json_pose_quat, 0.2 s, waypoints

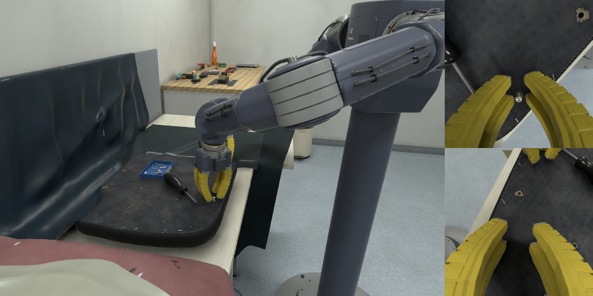R 521 3 95, 1 77 -64, 100 1 2, 31. L 550 192 83, 3 -4 -100, -90 -44 -1, 15. Camera 548 957 563, -3 -92 -39, -100 3 1
{"right": {"position": [0.521, 0.003, 0.095], "rotation": [0.294, -0.633, -0.647, -0.307], "gripper": 0.031}, "left": {"position": [0.550, 0.192, 0.083], "rotation": [0.010, 0.849, -0.528, 0.024], "gripper": 0.015}}

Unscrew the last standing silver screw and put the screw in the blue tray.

{"right": {"position": [0.521, 0.003, 0.089], "rotation": [0.296, -0.636, -0.645, -0.303], "gripper": 0.030}, "left": {"position": [0.543, 0.190, 0.083], "rotation": [0.018, 0.683, -0.730, 0.016], "gripper": 0.014}}
